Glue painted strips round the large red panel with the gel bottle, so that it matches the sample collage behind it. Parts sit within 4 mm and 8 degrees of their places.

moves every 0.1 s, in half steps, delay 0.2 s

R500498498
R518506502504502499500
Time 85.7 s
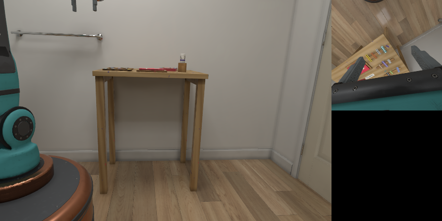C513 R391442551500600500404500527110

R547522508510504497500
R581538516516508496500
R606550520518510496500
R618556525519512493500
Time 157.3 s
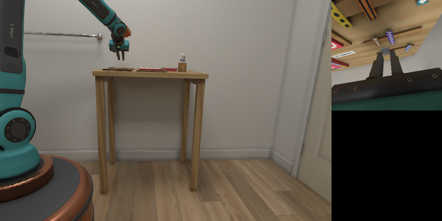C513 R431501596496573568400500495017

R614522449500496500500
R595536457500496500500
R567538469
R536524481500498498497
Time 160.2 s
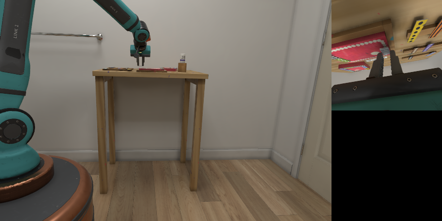C513 R460509582493573568400500490017

R498508498
R498504498500500500510
R500500498500500500508
hold
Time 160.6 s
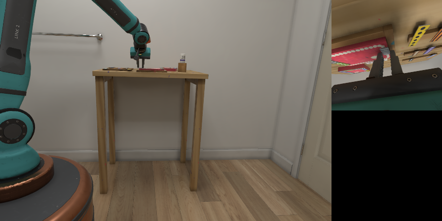C513 R460512583493573568400500490017

hold
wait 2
R491474509
R483452522
R466440549502502500500
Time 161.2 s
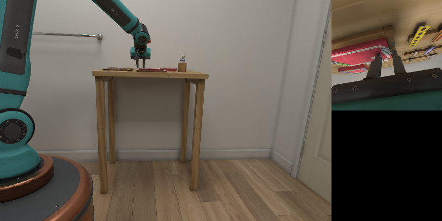C513 R460512582493573568400500490025

R451444573
R438464595502502500500
R431478606504502499500
R428488608
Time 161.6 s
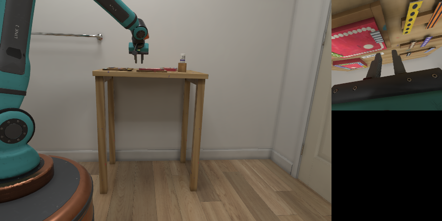C513 R457505587494573568400500491025

R428492608504502499500
R428490608504502499500
R429492606504504499500
R432494600
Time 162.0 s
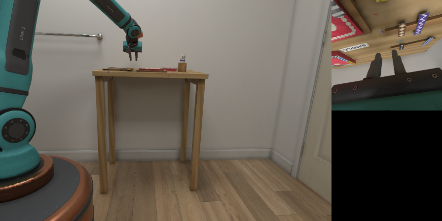C513 R445502607495572569400500492025

R441492588
R459494560
hold
hold
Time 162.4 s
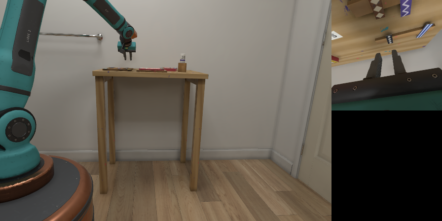C513 R434501625496572570400500494025

R498496498
hold
hold
R500524514502500500500
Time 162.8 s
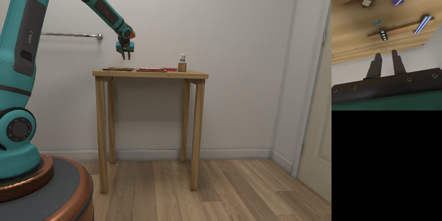C513 R431501629496571570400500494025

R497548527
R498566531
R497564523
R497546508
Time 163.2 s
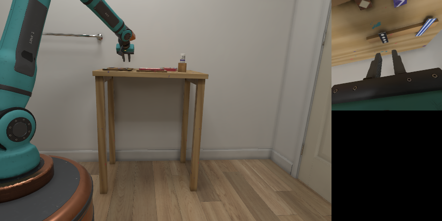C513 R431504631496571571400500494025

R498530502
R500516498
hold
hold
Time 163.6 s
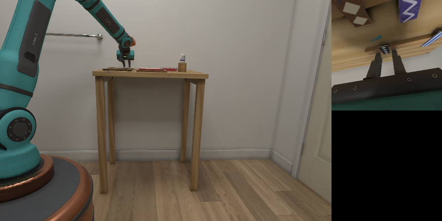C513 R431514634496571571400500494025

R500500498500502500497
hold
R500500498498500500497
hold
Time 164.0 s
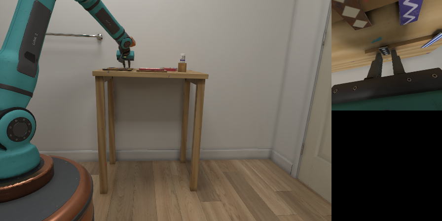C513 R431514634496570571400500494022

R500500498500500500497
hold
R500500498500500500497
hold
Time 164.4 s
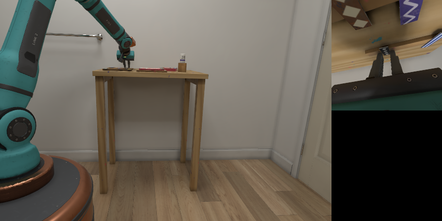C513 R431514634496570571400500494017

R500500498498500500497
R500500498500500500497
R500500498500500500497
R498500498500500500497
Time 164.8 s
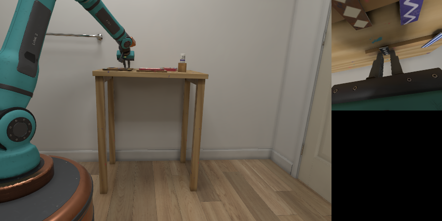C513 R431514633496571571400500494017

R498500498500500500497
R498500500500500500497
R500500500500500500497
R500500500498500500497
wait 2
R498500498500500500497
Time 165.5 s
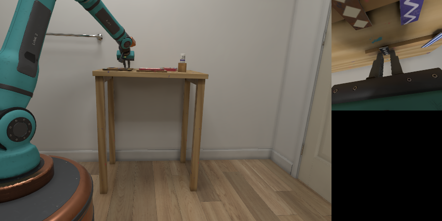C513 R431514634496570571400500494017

R499488496
R505464489
R517438474
R534422449500498500500
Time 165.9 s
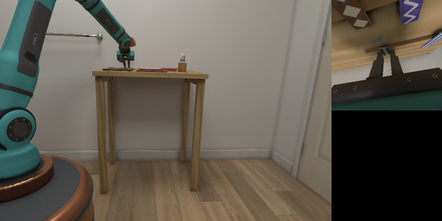C513 R431514634496571571400500494017

R551432427
R565454409
R569480398500498500500
R573492394
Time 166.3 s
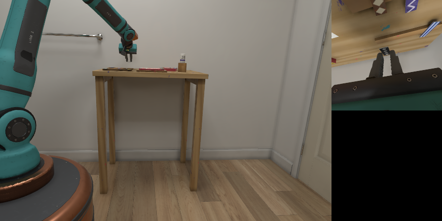C513 R437503625495571571400500493017

R574502391500496500500
R575510393
R568524402
R556536418500498498500
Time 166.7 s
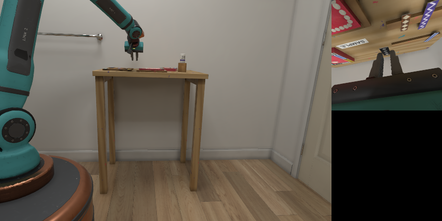C513 R449502607494570571400500492017

R539536442
R520524467
hold
R499500496
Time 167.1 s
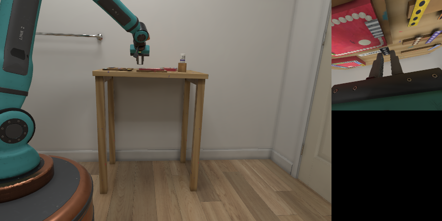C513 R459507594493570571400500491017

hold
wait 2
R498504498
R498512498
R498518498
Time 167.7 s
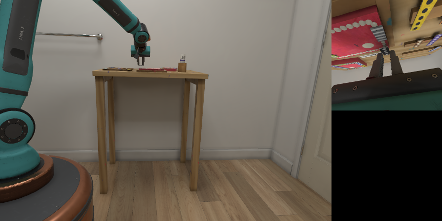C513 R459508594494570571400500491017

R498518500
R498512500
R498506498498500500510
R498500498500500500508
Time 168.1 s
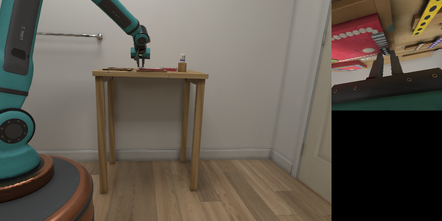C513 R459511594494570571400500491017

hold
R498498498500500500500
hold
hold
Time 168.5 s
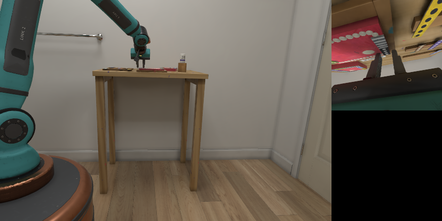C513 R459512594494571571400500491025

hold
R496478497
R490458489500502500500
R476440469498504500500
R459440447498506500500
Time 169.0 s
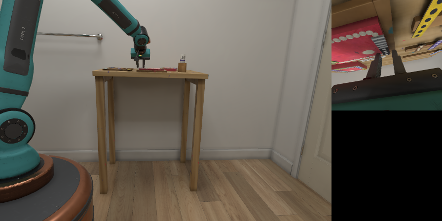C513 R459512594493571570400500491025

R444454427496508499500
R437472418496510499500
R439486417494510499500
R446492426494510501500
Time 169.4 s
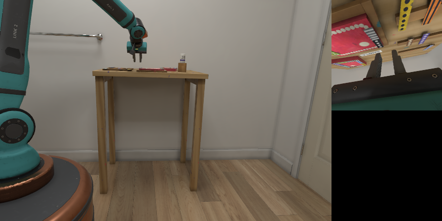C513 R455503588495571570400500493025

R463494448
hold
hold
hold
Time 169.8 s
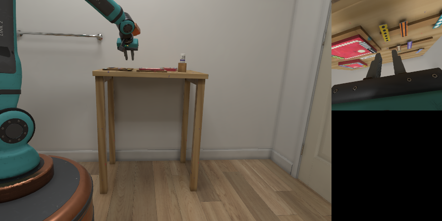C513 R445501575499573568400500499025

hold
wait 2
R498522514
R498548529
R498566533
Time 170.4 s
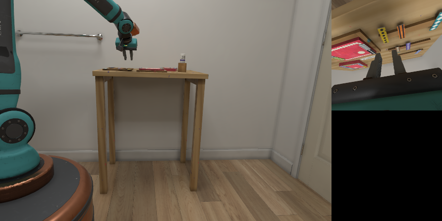C513 R444501573499574567400500500025

R499564524
R497546510
R498532502
R498516500
